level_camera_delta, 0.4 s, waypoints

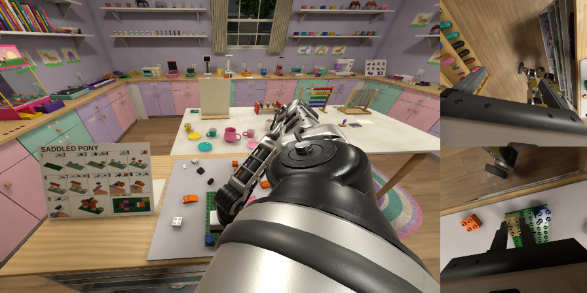R 24 540 228, 0 100 0, -100 0 -4, 24. L -473 184 -258, 0 100 0, 53 0 85, 110. Base. Head -58 36. Camera 590, 0 59 81, 100 0 0

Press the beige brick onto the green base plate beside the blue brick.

R501517500500500500476 L500500500 B500500500 E501500
